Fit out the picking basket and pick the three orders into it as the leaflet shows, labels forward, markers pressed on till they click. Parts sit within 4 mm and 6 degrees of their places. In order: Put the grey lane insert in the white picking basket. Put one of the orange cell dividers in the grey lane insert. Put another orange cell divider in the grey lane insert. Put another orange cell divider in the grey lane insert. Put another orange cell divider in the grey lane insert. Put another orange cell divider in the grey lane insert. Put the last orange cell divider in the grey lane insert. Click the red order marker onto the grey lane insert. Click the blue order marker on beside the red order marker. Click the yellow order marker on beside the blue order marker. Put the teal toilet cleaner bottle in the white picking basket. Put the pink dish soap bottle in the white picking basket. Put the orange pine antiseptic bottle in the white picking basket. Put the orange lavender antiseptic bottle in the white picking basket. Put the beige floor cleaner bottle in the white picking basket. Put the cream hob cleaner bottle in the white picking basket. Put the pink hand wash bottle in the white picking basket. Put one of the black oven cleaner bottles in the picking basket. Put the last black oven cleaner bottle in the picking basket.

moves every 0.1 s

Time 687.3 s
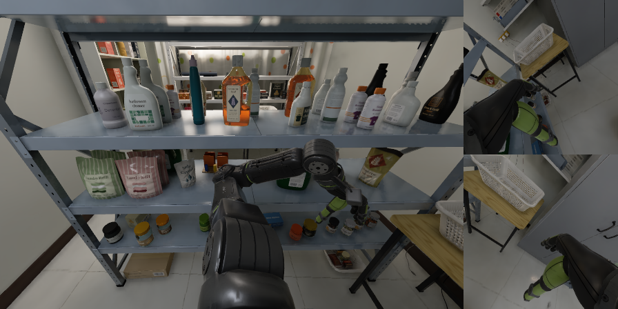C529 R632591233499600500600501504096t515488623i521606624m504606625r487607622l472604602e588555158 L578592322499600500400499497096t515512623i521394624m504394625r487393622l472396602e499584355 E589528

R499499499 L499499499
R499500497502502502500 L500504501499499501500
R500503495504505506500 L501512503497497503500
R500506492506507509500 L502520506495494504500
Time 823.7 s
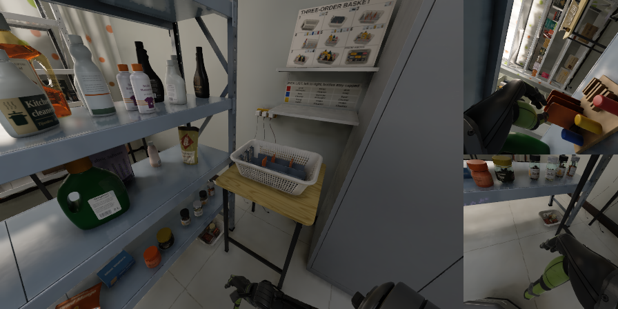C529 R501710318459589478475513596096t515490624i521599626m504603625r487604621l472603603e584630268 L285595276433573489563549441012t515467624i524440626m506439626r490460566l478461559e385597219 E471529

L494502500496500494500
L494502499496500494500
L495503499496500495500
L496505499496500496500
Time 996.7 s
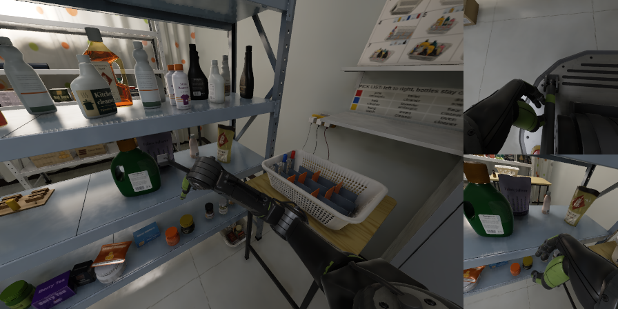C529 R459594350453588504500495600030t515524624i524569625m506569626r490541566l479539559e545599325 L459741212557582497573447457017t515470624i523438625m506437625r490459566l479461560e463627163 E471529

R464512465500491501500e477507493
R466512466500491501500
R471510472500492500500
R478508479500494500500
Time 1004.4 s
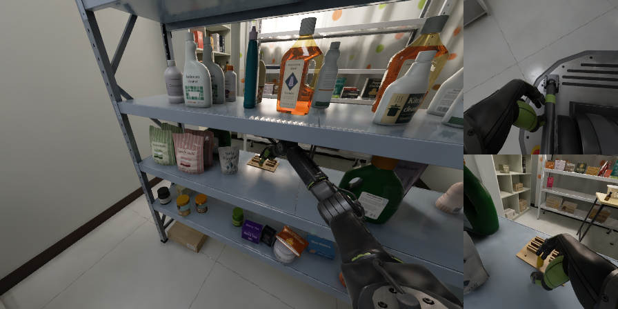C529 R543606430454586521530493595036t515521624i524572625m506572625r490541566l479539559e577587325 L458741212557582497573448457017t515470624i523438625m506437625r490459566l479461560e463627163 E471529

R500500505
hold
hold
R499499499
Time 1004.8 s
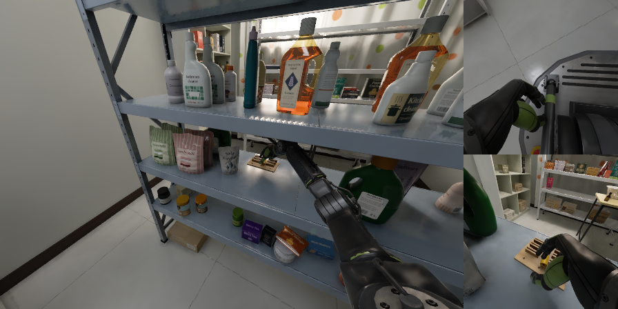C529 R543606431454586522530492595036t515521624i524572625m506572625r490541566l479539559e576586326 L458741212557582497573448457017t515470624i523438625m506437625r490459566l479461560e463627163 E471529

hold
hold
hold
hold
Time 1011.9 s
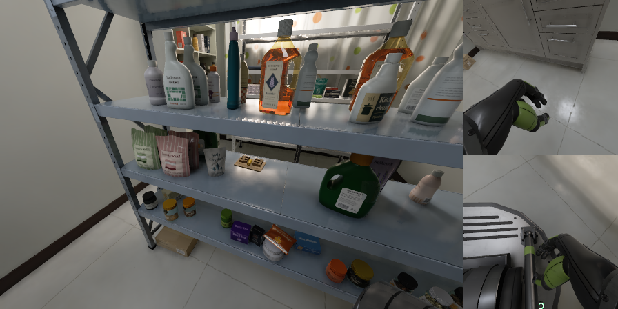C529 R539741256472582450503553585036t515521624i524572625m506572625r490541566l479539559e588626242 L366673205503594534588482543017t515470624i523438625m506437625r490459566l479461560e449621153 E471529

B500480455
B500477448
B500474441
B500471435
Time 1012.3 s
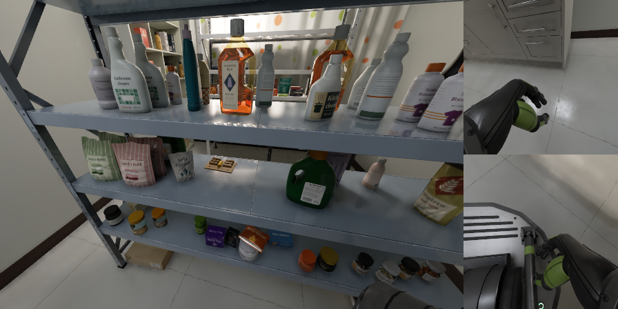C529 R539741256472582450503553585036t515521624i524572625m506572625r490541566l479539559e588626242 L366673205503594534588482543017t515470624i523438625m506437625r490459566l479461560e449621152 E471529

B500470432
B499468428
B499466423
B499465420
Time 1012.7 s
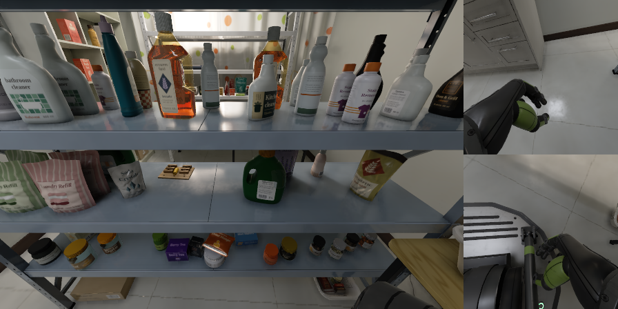C529 R539741256472582450503553585036t515521624i524572625m506572625r490541566l479539559e587626242 L366673205503594534588482543017t515470624i523438625m506437625r490459566l479461560e450621152 E471529

B499464419
B499464420
B498464419
B498465420
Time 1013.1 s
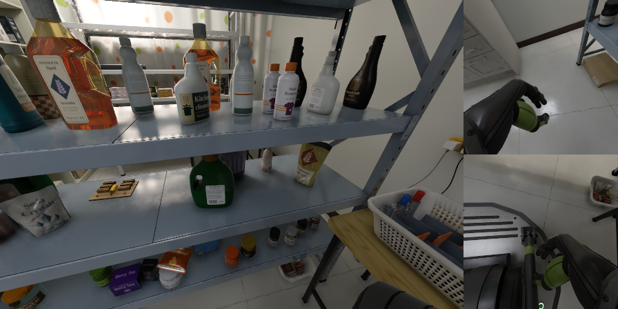C529 R539741256472582450503553585036t515521624i524572625m506572625r490541566l479539559e587626242 L366673205503594534588482543017t515470624i523438625m506437625r490459566l479461560e449621151 E471529

B499465420
B499466423
B499467426
B499469430
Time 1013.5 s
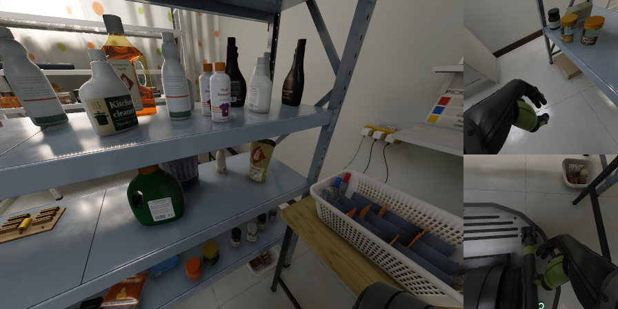C529 R539741256472582450503553585036t515521624i524572625m506572625r490541566l479539559e587626242 L366673205503594534588482543017t515470624i523438625m506437625r490459566l479461560e449621152 E471529

B500471434
B500474441
B500476446
B500479452
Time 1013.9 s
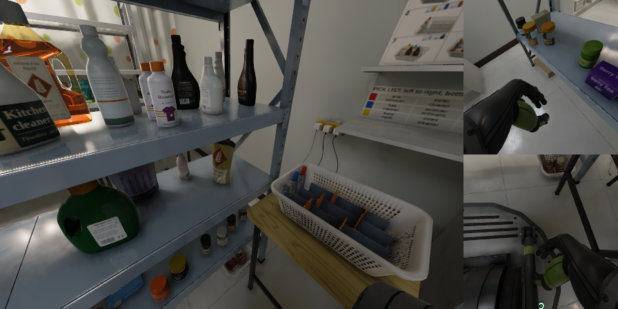C529 R539741256472582450503553585036t515521624i524572625m506572625r490541566l479539559e588626241 L366673205503594534588482543017t515470624i523438625m506437625r490459566l479461560e449621153 E471529

B500482459
B500485466
B500489474
B500492482
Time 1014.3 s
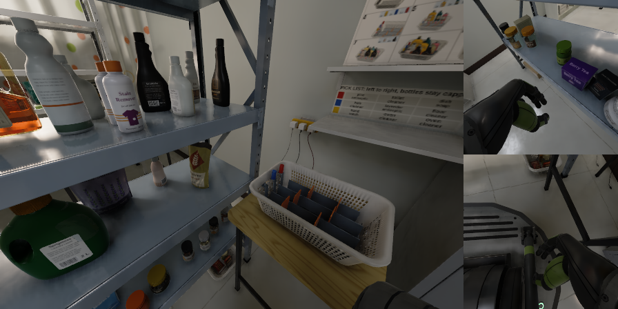C529 R538741256472582450503553585036t515521624i524572625m506572625r490541566l479539559e589626241 L366673205503594534588482543017t515470624i523438625m506437625r490459566l479461560e449621154 E471529

B500496491
hold
hold
Li500499500
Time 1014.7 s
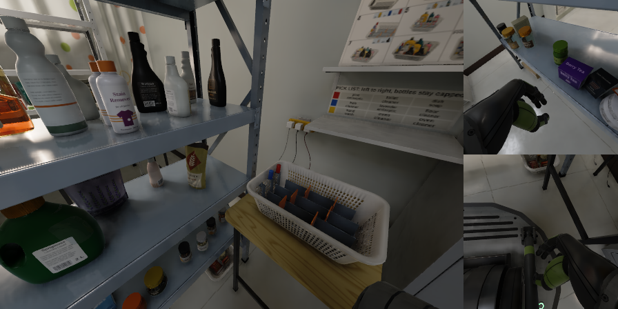C529 R539741256472582450503553585036t515521624i524572625m506572625r490541566l479539559e590626241 L366673205503594534588482543017t515470624i523438625m506437625r490459566l479461560e449621155 E471529

Lt500503501i500494501m500503498
Lt500515503i499481503m499514487
Lt500530501i498468501m499520469
Lt500535498i494466497m500514461
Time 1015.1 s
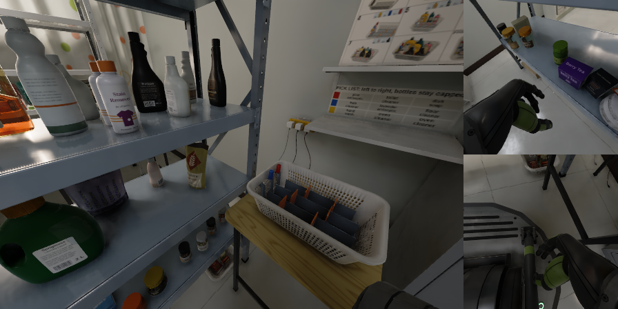C529 R539741256472582450503553585036t515521624i524572625m506572625r490541566l479539559e589626241 L366673205503594534588482543042t515490627i522412628m505455602r490459566l479461560e449621154 E471529

Lt500528496i494476495m501505468
Li494488497m501501483
Lm501501493
Lm500500495
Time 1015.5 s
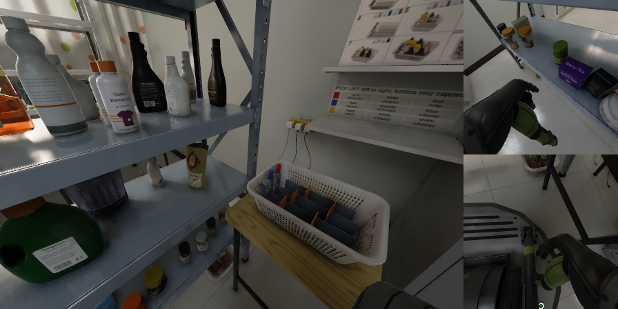C529 R539741256472582450503553585036t515521624i524572625m506572625r490541566l479539559e589626241 L366673205503594534588482543070t515511623i515394624m506457577r490459566l479461560e449621154 E471529

hold
Lm500499498
hold
L499496501t500487502i500512502
L495484500500498502500t500482502i500518502
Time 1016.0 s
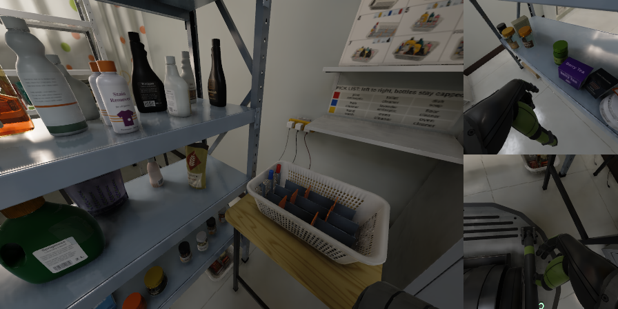C529 R539741256472582450503553585036t515521624i524572625m506572625r490541566l479539559e589626241 L366673205503594534588482543067t515509623i515397624m506456574r490459566l479461560e449621154 E471529

L490471499500496504500t500484501i500516501
L487461498501494506500t500489500i500512500
L485454498501493506500t500488500i500511500
L483451498501493506500t500486500i500512500e484497498
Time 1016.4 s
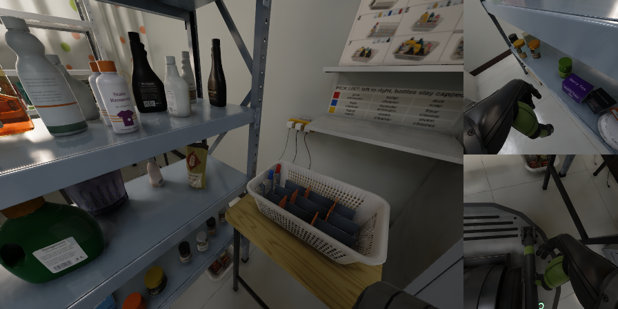C529 R539741256472582450503553585036t515521624i524572625m506572625r490541566l479539559e589626241 L360657204492593535586488550038t515490625i515417626m506456574r490459566l479461560e446621155 E471529

L483452498501493507500t500488500i500512500e481496498
L483452498501493507500t500500499i500502500e480497501
L483451498501493506500t501494499i501508499m500500498r500500498l500499498e476497503
L483451499500493506500t500498500i500502500m500500499r500501500l500499500e473496504
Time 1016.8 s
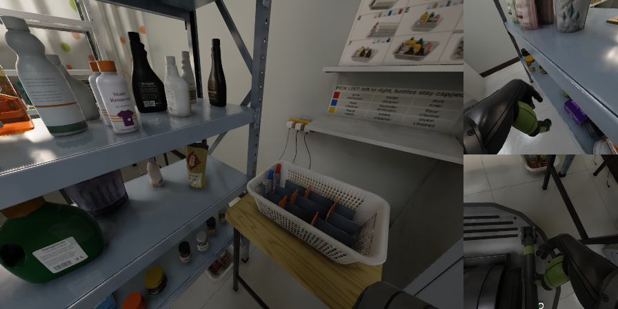C529 R539741256472582450503553585036t515521624i524572625m506572625r490541566l479539559e589626241 L352635203479591535581496559025t515481624i516426625m506456574r490459566l479461559e436620155 E471529

L482453500500493507500m500500501e470494505
L479454503501493507500t500497500i500504500m500500501e465492507
L477458508501494506500t501489498i501513497m500500498r500499498l500500498e461490510
L474466515500495504500t500499500i499500500m499500500r500499500l500501500e460487513
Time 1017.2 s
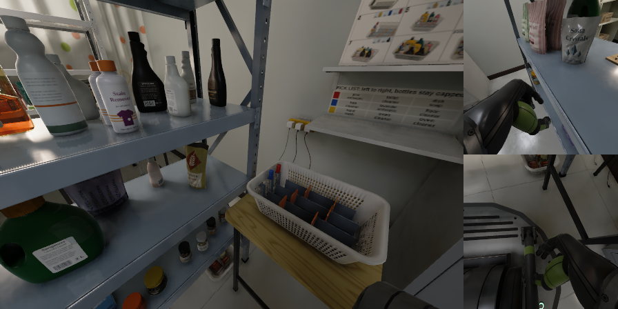C529 R539741256472582450503553585036t515521624i524572625m506572625r490541566l479539559e590626241 L343615204466588534574503567015t515475624i516434625m506456574r490460566l479460559e421616158 E471529

L472476520500496503500m500500501e462485515
L471485524500498503500r500500501e466486515
L471492527500499502500t500503500e469486515
L471496529i500499500e472485516
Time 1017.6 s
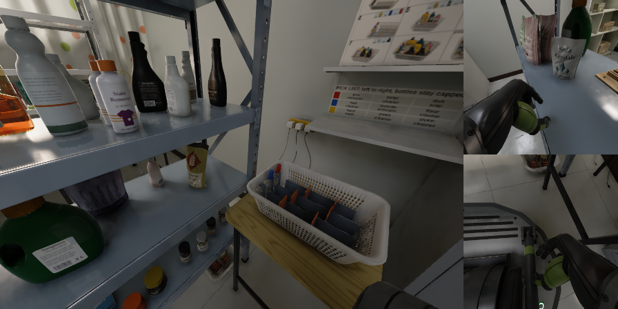C529 R539741256472582450503553585036t515521624i524572625m506572625r490541566l479539559e590626241 L330608214462587532571505570019t515477624i515430625m506456575r490459566l479461560e405609165 E471529

L472499531e474485518
L472501531e476486518
L472502531e477485520
L473501530e479486521
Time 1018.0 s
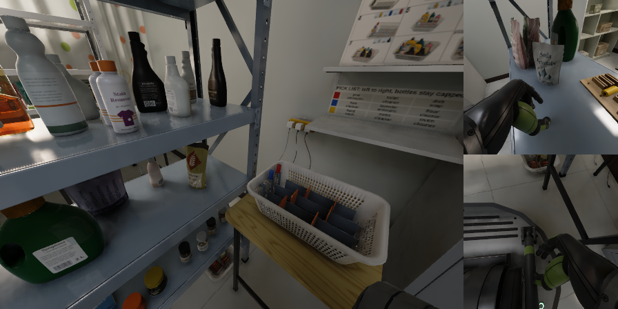C529 R539741256472582450503553585036t515521624i524572625m506572625r490541566l479539559e590626241 L317609226462587532571505570020t515478624i515429625m506456575r490460566l479461560e393603173 E471529

L472501530e480487524
L472502531e482489528
L472501531
L473501531
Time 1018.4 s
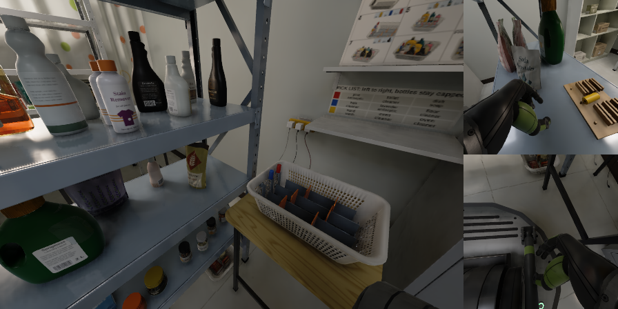C529 R539741256472582450503553585036t515521624i524572625m506572625r490541566l479539559e590626240 L304609239462587532571505570020t515478624i515429625m506456575r490460566l479461560e385597186 E471529

L473502532
L472502532
L473502531
L477502528
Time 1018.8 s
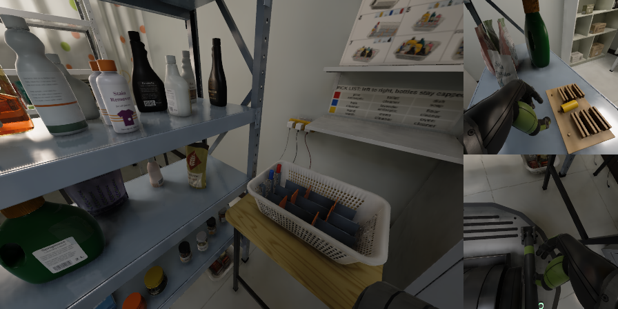C529 R539741256472582450503553585036t515521624i524572625m506572625r490541566l479539559e590626240 L291610251462587532571505570020t515478624i515429625m506456575r490460566l479461560e381594204 E471529

L483501523
L492500514
hold
hold
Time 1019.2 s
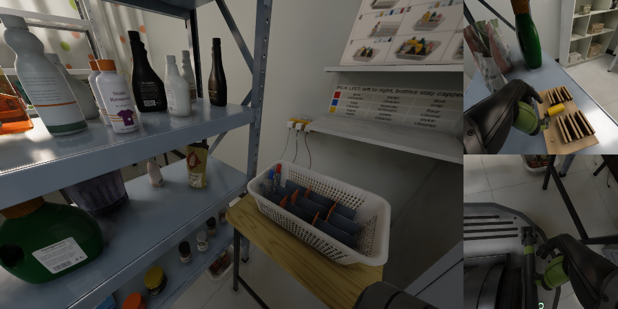C529 R539741256472582450503553585036t515521624i524572625m506572625r490541566l479539559e590626240 L287611257462587532571505570020t515478624i515429625m506456575r490460566l479461560e380591212 E471529

hold
hold
hold
L502499503
L502499503
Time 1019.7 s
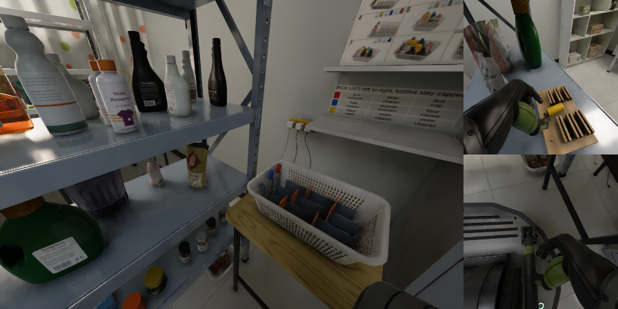C529 R539741256472582450503553585036t515521624i524572625m506572625r490541566l479539559e590626240 L287611257462587532571505570020t515478624i515429625m506456575r490460566l479461560e380591212 E471529

hold
hold
L498506503
L495512504
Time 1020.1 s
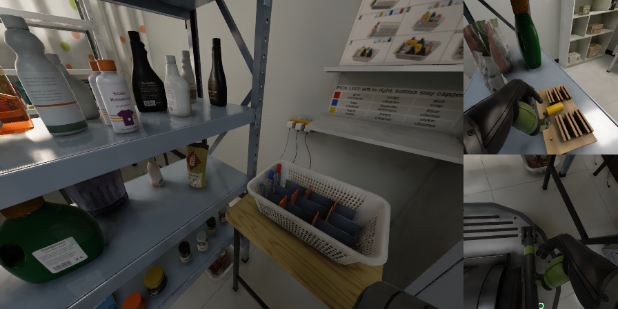C529 R539741256472582450503553585036t515521624i524572625m506572625r490541566l479539559e590626240 L287612258462587532571505570020t515478624i515429625m506456575r490460566l479461560e381591213 E471529

L495512504
L495509504
L496508504
L497506504
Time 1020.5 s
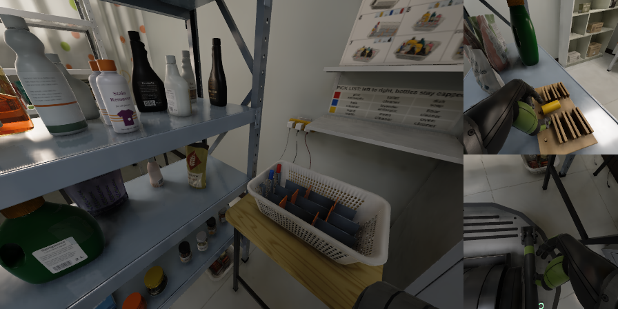C529 R539741256472582450503553585036t515521624i524572625m506572625r490541566l479539559e590626240 L284617259462587532571505570020t515478624i515429625m506456575r490460566l479461560e381591216 E471529

L499503503
hold
Lt500500501
hold
Lt500496501i500506500
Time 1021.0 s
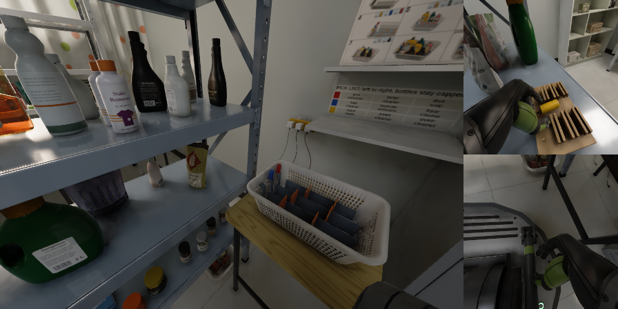C529 R539741256472582450503553585036t515521624i524572625m506572625r490541566l479539559e590626240 L284617260462586533571505570019t515477625i515429625m506456575r490460566l479461560e381591217 E471529

Lt500488500i501512500
Lt500497500i500504500
Lt501490498i501506498m500500499r500500499l500499499
Lt501484496i501511497m500500497r500500497l501500497
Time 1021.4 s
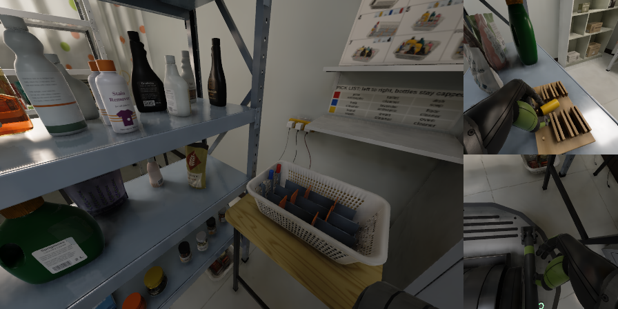C529 R539741256472582450503553585036t515521624i524572625m506572625r490541566l479539559e590626240 L284617260462586533571505570009t515472625i516438625m506456574r490460565l479461559e381591217 E471529

Lt502480495i502514496l501500497
Lt501484496i502513496m500500497r500500497l501500497
Lm500500497r500500497l501500497
Lm500500497
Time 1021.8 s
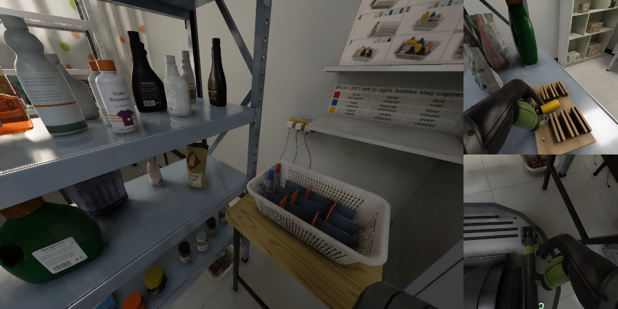C529 R539741256472582450503553585036t515521624i524572625m506572625r490541566l479539559e590626240 L284617260462586533571505570006t515469625i516439625m506456570r491460561l479461555e381591217 E471529

Li502513495m500500497r500500497l500500498
Lm500500497r499500497l500500498
hold
Lm500500497r500499498l500499498
hold
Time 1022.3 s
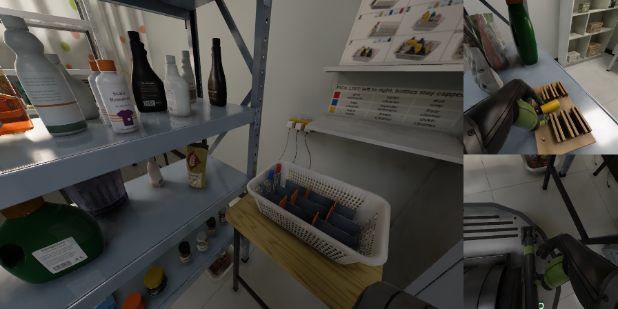C529 R539741256472582450503553585036t515521624i524572625m506572625r490541566l479539559e590626240 L284617260462586533571505570006t515469625i516439625m507456566r490459558l479460552e381591217 E471529

L500498500m500500497r500499498
L500494500
L500491500m500499498r499499499l500499499
L502491499
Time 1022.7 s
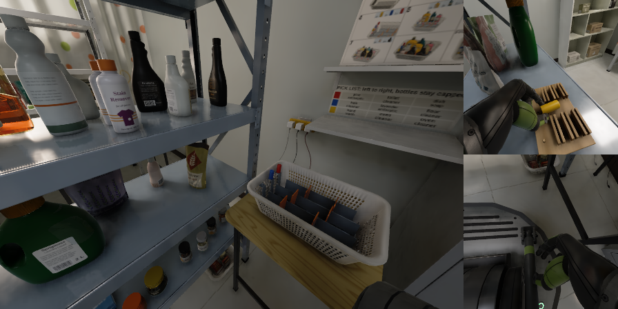C529 R539741256472582450503553585036t515521624i524572625m506572625r490541566l479539559e590626240 L284615260462587532571505570006t514469625i516439625m507455563r490459556l478459551e381590217 E471529

L504490498
L504489498r500498499l500499500
L505489497
L505489497
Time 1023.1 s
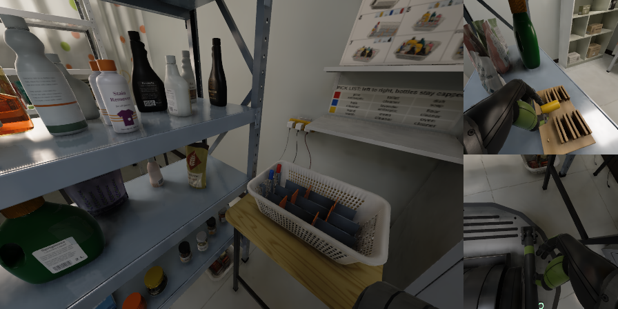C529 R539741256472582450503553585036t515521624i524572625m506572625r490541566l479539559e590626240 L286611258462587532571505570006t514469625i516439625m507455563r490457556l478458551e380590215 E471529

L503492498
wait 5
L500499501
hold
Lt503486496
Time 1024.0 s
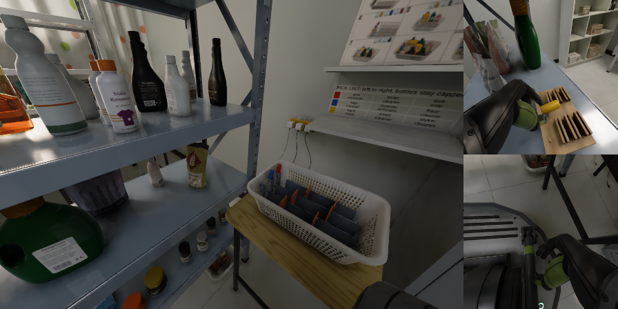C529 R539741256472582450503553585036t515521624i524572625m506572625r490541566l479539559e590626240 L286610258462587532571505570006t514469625i516439625m507455563r490457556l478458551e380590214 E471529

hold
hold
L510499490e500505481
L520498480e502510465
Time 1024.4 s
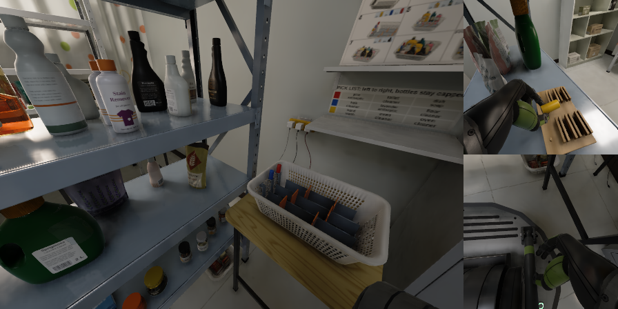C529 R539741255472582450503553585036t515521624i524572625m506572625r490541566l479539559e590626240 L288610256462587532571505570006t515469625i516439625m507455563r490457556l478458551e380591210 E471529

L524498475e504511460
L526498474
L527498474
L527498474
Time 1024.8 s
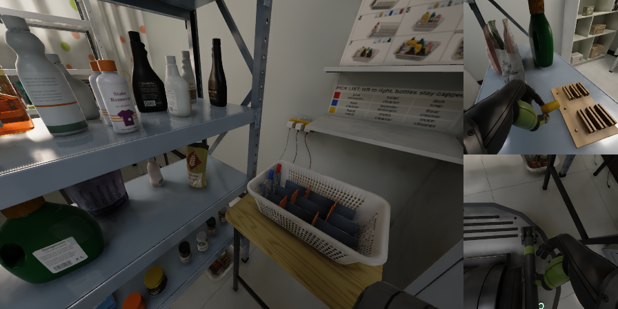C529 R539741256472582450503553585036t515521624i524572625m506572625r490541566l479539559e590626240 L298609245461586532571506570006t515469625i516439625m507455563r490457556l478458551e383596193 E471529

L528498473
L527498474
L527498474
L527499475
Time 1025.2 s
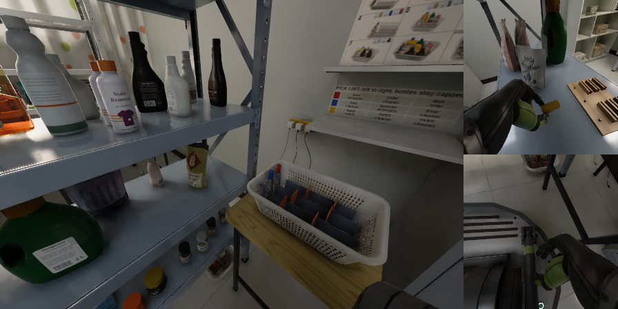C529 R539741256472582450503553585036t515521624i524572625m506572625r490541566l479539559e590626240 L310609233461586533571506570006t515469625i516439625m507455563r490457556l478458551e388598178 E471529

L524499477e516508476
L519499481e514506482
L511499489
hold
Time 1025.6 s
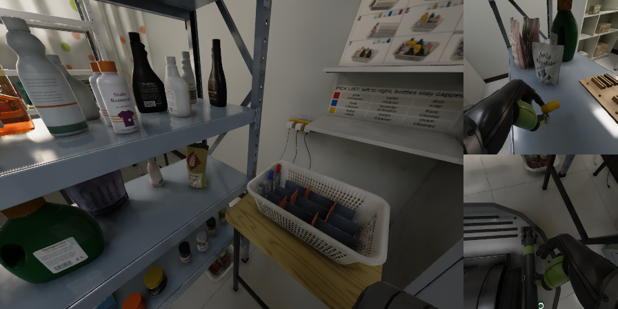C529 R539741256472582450503553585036t515521624i524572625m506572625r490541566l479539559e590626241 L318609225461586533571505570006t515469625i516439625m507455563r490457556l478458551e394602171 E471529

hold
hold
L501499501
hold
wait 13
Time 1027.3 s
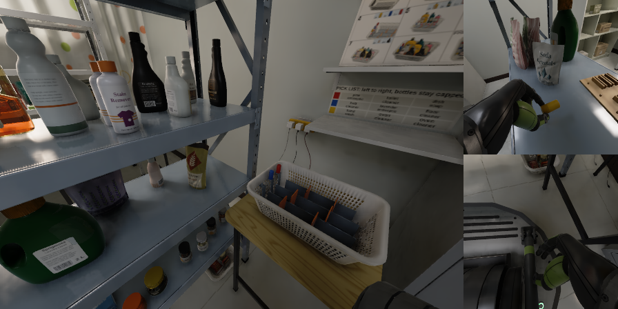C529 R539741256472582450503553585036t515521624i524572625m506572625r490541566l479539559e590626241 L319609225462587532571505570006t515469625i516439625m507455563r490457556l478458551e394602170 E471529

L510498491
L521497480
L528497474
L530497472e527515481
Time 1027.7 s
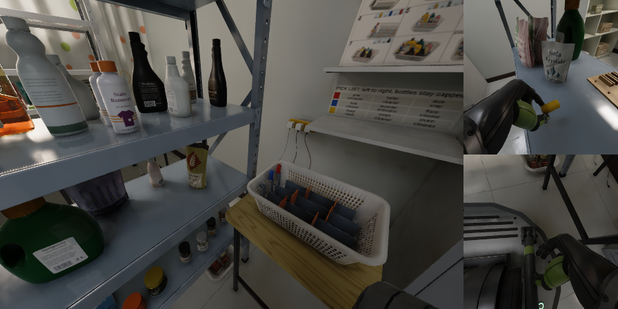C529 R539741256472582450503553585036t515521624i524572625m506572625r490541566l479539559e590626241 L326608217462586532571505570006t515469625i516439625m507455563r490457556l478458551e401606166 E471529

L530497470e529514480
L530498470500500499500e532514482
L529503469501501498500e537515484
L527510470503504497500e542516485
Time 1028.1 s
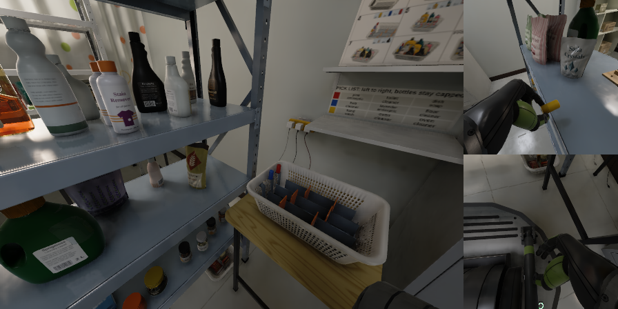C529 R539741256472582450503553585036t515521624i524572625m506572625r490541566l479539559e590626241 L339608203463587534572504570006t515469625i516439625m507455563r490457556l478458551e415612158 E471529

L521522472505507495500e547517488
L515532474507510492500e548515491
L511538478509511491500e542510494
L509538484510511491500
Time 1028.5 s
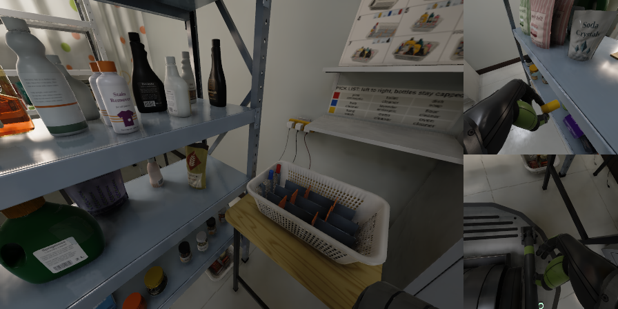C529 R539741256472582450503553585036t515521624i524572625m506572625r490541566l479539559e589626241 L347621192478585547580489558006t515469625i516439625m507455563r490457556l478458551e435619154 E471529

L511534491510511491500
L515530498510512491500
L520525507510512490500
L525520514509512490500
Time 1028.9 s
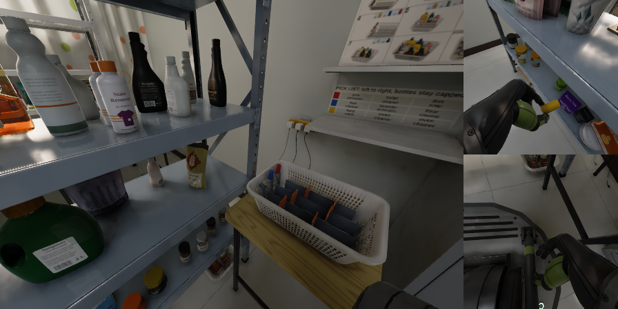C529 R539741256472582450503553585036t515521624i524572625m506572625r490541566l479539559e589626241 L354634191500578562586469540006t515469625i516439625m507455563r490457556l478458551e444620154 E471529

L529515521509512491500
L532512526510512491500
L534510530510512490500
L534509531510512490500
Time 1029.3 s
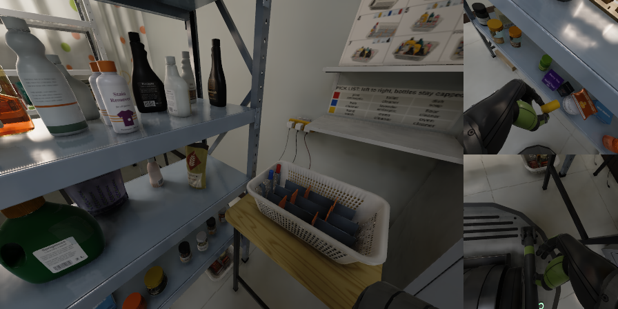C529 R539741256472582450503553585036t515521624i524572625m506572625r490541566l479539559e589626241 L369640202523567571586452518006t515469625i516439625m507455563r490457556l478458551e449622155 E471529

L534509530509512490500
L532508529509511491500
L527507524508509493500
L519505518506507495500
